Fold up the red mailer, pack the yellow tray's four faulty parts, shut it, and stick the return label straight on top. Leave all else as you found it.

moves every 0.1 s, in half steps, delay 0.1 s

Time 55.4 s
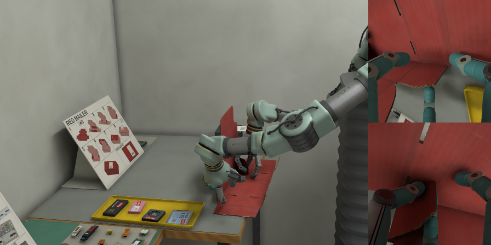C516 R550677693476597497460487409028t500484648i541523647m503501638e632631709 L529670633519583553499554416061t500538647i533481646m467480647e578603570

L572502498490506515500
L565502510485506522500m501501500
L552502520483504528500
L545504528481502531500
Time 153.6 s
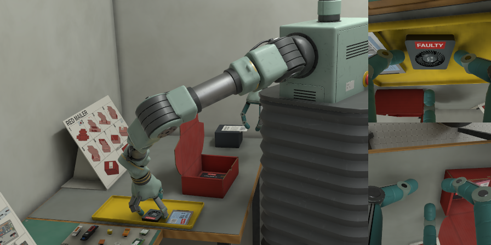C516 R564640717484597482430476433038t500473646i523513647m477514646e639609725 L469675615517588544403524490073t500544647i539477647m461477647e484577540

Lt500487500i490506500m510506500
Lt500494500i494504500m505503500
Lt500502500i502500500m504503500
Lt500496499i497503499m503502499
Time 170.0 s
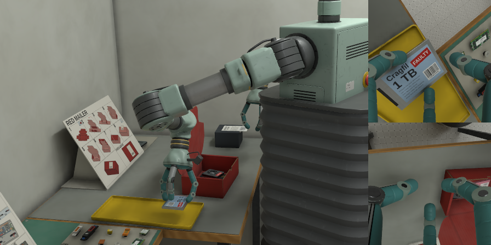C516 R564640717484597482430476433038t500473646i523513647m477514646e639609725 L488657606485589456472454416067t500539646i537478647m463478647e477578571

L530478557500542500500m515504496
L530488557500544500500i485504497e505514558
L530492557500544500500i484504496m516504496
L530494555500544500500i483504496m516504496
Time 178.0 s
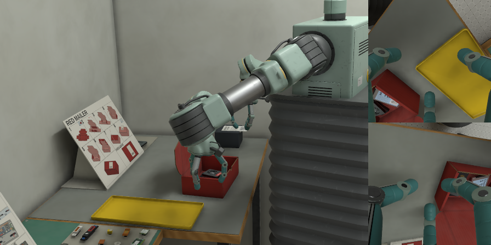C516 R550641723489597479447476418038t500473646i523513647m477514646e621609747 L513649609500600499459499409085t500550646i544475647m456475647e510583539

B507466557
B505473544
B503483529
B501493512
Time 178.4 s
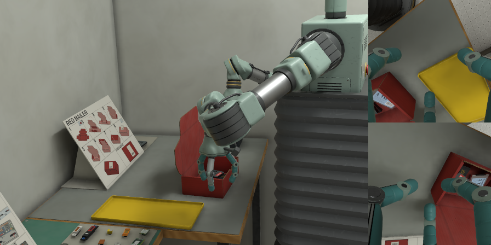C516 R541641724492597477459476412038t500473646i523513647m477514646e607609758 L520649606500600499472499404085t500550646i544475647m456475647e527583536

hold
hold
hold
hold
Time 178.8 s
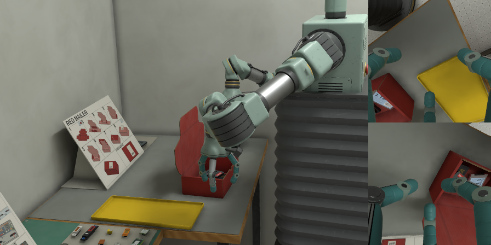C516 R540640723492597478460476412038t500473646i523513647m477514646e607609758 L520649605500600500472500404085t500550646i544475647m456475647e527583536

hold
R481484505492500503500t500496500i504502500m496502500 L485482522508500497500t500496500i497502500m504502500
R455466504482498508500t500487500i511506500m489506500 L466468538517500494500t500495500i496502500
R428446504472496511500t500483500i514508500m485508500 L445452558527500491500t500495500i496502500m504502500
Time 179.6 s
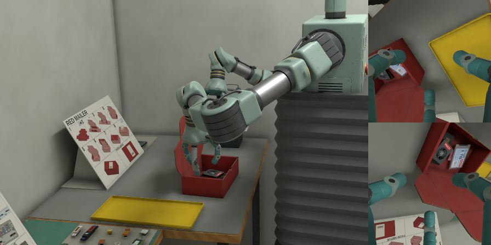C516 R519626724484586452466449421072t500456647i538521647m462522646e593606754 L504637623510596525473527408065t500541646i535480646m465480646e522581541

R434450504474498511500i501501500e443480476 L428438579539498487500t500503500i503498500m496498500
R463470501484500507500 L428438579539498487500
R485486501494500504500 L429440578537498488500t500505501
L436444570531500491500
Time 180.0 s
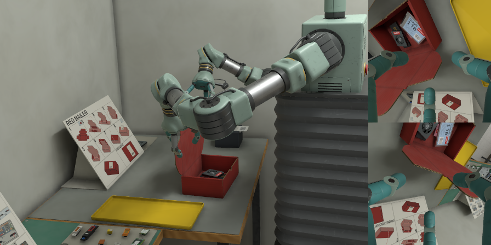C516 R510620724480579441469438428072t500456647i538522647m462522646e586603751 L490625638517586548477551417070t500543646i537479646m462479646e517582550

L450454558526500493500
L472472534517500496500
R504496500
hold
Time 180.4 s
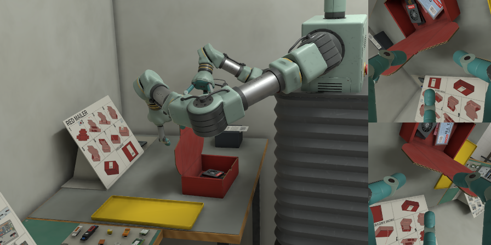C516 R510620724480579441470438428073t500456647i538522647m462522646e586603751 L483619646521579558479561424072t500544647i538478646m462478646e514582556

L503498499
hold
hold
Re500486511
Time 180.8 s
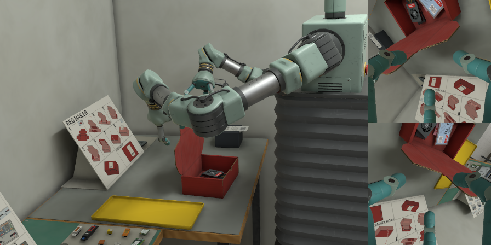C516 R510620724480579442470438427073t500456647i538522647m462522646e586603751 L483620646520579558479561424072t500544647i538478646m462478646e514582557

Re507472526
Re512462537
Re511458539
Re509456538
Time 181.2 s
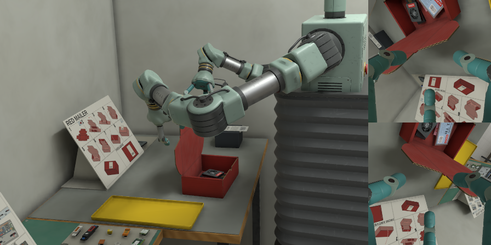C516 R510620724480579442470438427073t500456647i538522647m462522646e589597757 L483620646520579558479561424072t500544647i538478646m462478646e514582557

Re508454535
Re506454530
Re504454527 L503496499
Re504458523
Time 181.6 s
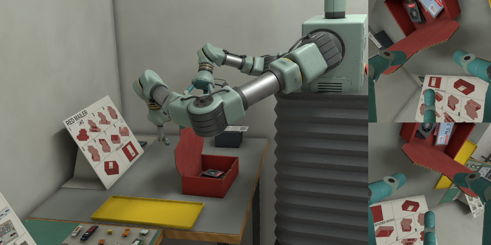C516 R510620724480579442470438427073t500456647i538522647m462522646e591589764 L483619646520579558479561424072t500544647i538478646m462478646e514582556

hold
hold
hold
R497514486 L506514513
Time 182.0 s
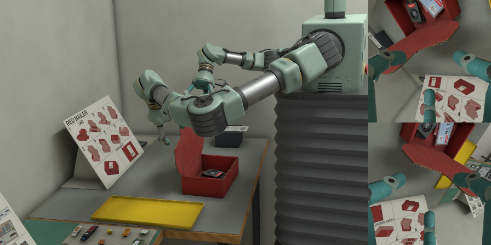C516 R510620724480579442470438427073t500456647i538522647m462522646e592586766 L483619646520579558479561424072t500544647i538478646m462478646e514582556

R493532474 L511532526
R489550461 L516548536
R488552459 L517552539
R490550460499502497500 L516550536501496498500
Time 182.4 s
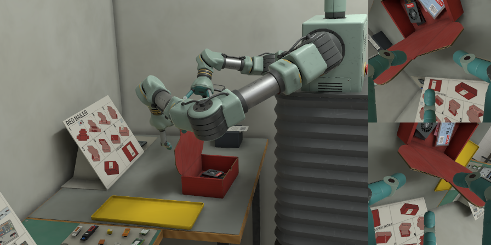C516 R508628719480579441469438428073t500456647i538522647m462522646e590591762 L485627652520579558479561424072t500544647i538478646m462478646e515587561

R493542467500506496500 L516544532500492496500
R499526480498516489500 L511526517496484488500
R507512494494526483500 L510512502494476483500
R511502500492532477500 L507500494492468477500
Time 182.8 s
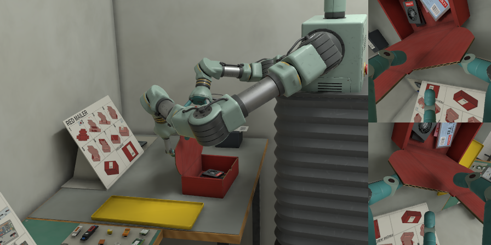C516 R507634714480579442459439432073t500456647i538522647m462522646e589594760 L487634656520579558490561421072t500544647i538478646m462478646e515591563

R513500501492532477500 L510498491492466477500
R513500499492532476500 L510500491492466476500
R513500499492532476500 L514502492492468476500
R515500495490534475500 L515502495492468476500i500499501
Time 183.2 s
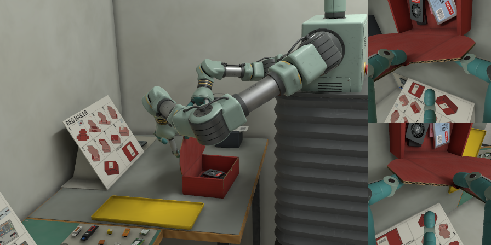C516 R509634715480579442437444446073t500456647i539522647m462522646e590593762 L489634654520579558516556419072t500544647i539479646m462478646e516589561

R516502491490534477500 L518502498492468476500
R518504481492534476500i498501499 L524504505492466476500i499498501
R517504472492532477500 L530504512492468476500t500500499i498498500
R516502463493526480500t500501500i498502499 L537502521493474480500i497497500
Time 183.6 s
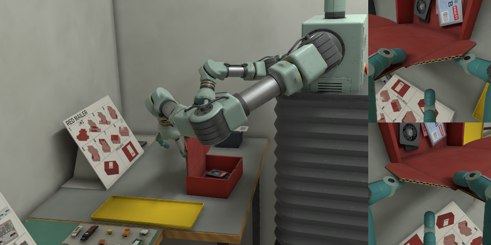C516 R512635712480579442420453464073t500455646i539521646m462522646e592592763 L492635655520579558541547422073t500545647i540479647m462478646e516589559

R513502456494518487500i498502500 L539500528494482487500
R505500453i499502500 L536498535t500499500
R501498453498502499500i500501500 L529498535501498498500
R500496468499498502500i501500500 L520496527t500496500i496504499m505502500
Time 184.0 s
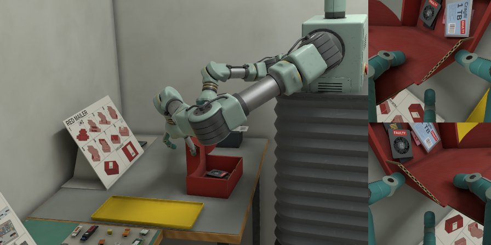C516 R513636705480579442414457471073t500454647i537523646m462522646e592593762 L498636660520579557549542424074t500546646i537476647m462478646e515589562

R501496487t500503500 L508496512t500491499i490508498m510506499
R502496516500500500500 L492496486t500498501i502501500m499499501
R504494540 L477494465t500499500
R500482560502494505500i501500501 L463482451502506505500
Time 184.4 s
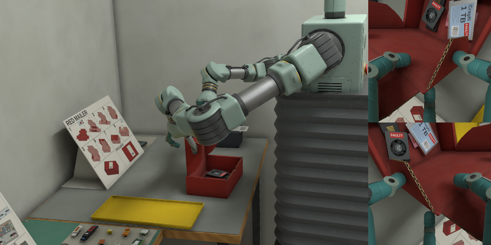C516 R513636706480579442415457470072t500456647i538523646m462522646e592593763 L497636659520579558549543424068t500544647i536480647m464479647e515589561

R499466568502486511500 L457464445505514510500m498499500
R505440575501484513500 L460436442501516513500
R513426572498486510500t500499500 L473414447496512511500
R515432562487484510500i499499500 L493412478482510512500t500501500
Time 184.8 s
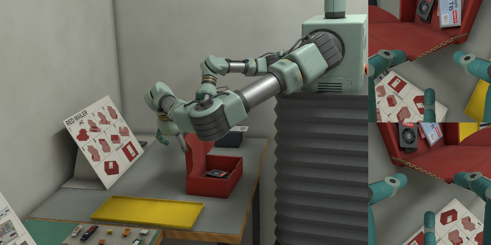C516 R513627720480578440421451463072t500457647i539523647m462522646e595587767 L489626649520580557540546421072t500544646i538478647m462478647e515582555

R510452547479478511500 L511426511471512514500
R501474535471474514500t500499500i499500500 L521440540464512516500
R496486526469472514500 L524450554461510517500
R496492520467474513500 L525454557460510519500
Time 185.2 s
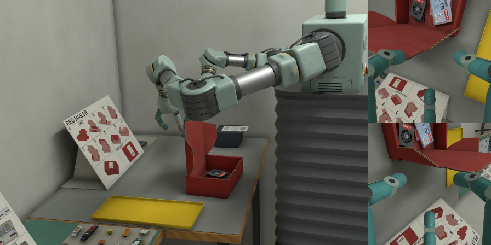C516 R514620727485566426431439461072t500456647i538522647m462522646e594586767 L492614653515591538530533410072t500544646i538478647m462478647e508570565

R498492516470476512500 L527456558460510519500
R501492509479484509500 L531456564460510519500
R502494501492492505500 L535458576464510516500
R503496499 L540468591472508513500e495446646
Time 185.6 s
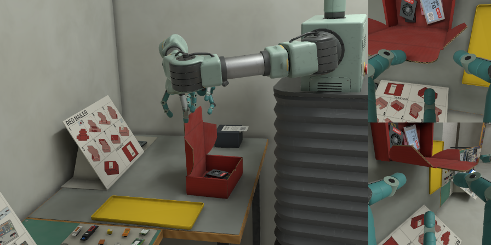C516 R513619729490553416439430463073t500456647i538523647m462522646e589587764 L496607664505599513522512403072t500544646i538478647m462478647e502555587

L541482599482504508500
L535494591490502505500
L526498570
L515500538
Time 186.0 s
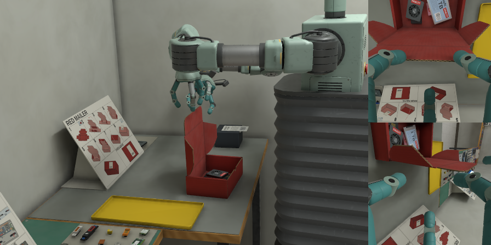C516 R514619729490553416439430463073t500456647i538523647m462522646e589587764 L502605681502600504519503402072t500544646i538478647m462478647e504550608

hold
L503498499
hold
hold
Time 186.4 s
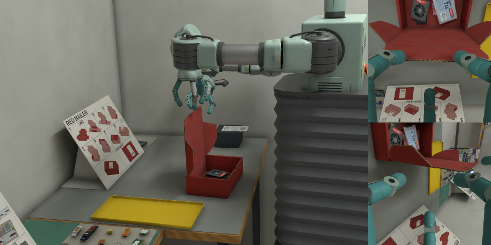C516 R513619729490553416439430463073t500456647i538523647m462522646e589587764 L503605683502600504519504402072t500544646i538478647m462478647e504550610

L517496494t500496500i496502500m504502500
L529498492t500495500i495502500m505503500
L527502491t500495500i495502500
L513510494t500495500i495503500m505503500
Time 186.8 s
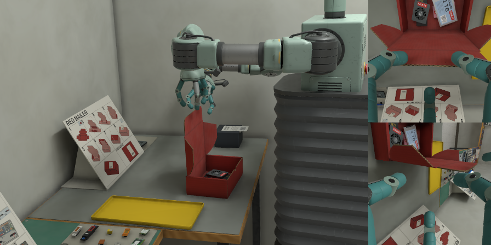C516 R514619729490553416439430463073t500456647i538523647m462522646e589587764 L507606683501600504519504402064t500540646i535480647m466480647e504549609

L502520494t500495500i495503500m505503500
L499530497t500495500i495503500m505503500
L499534497t500495500i495503500m505503500
L501532498t500495500i495503500m505503500
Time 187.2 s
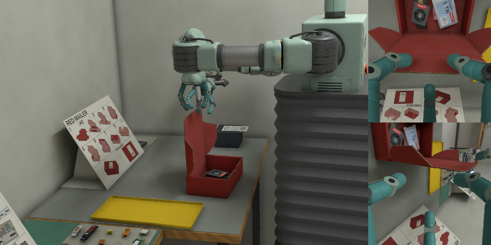C516 R513619729490553416439430463073t500456647i538523647m462522646e589587764 L506611683502600504519504402051t500534646i529483647m471484647e504553609

L501524498t500496500i495503500m505503500
L501518498t500496500i495503500m505503500
L501510498t500496500i495503500m505503500
L499504497t500496500i495503500m505503500
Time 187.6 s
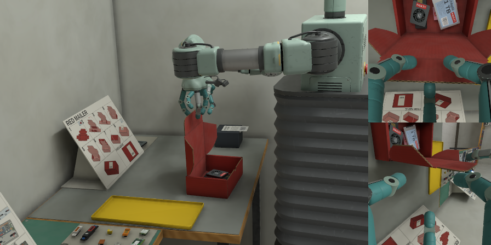C516 R514619729490553416439430463073t500456647i538523647m462522646e589587764 L506615683502600504519504402038t500529646i523486647m477487647e504556610

Lt500496501i495503500m505503500
Lt500496501i495503500m505503500
Lt500495500i495503500m505503500
L499498497t500494500i495503500m505503500
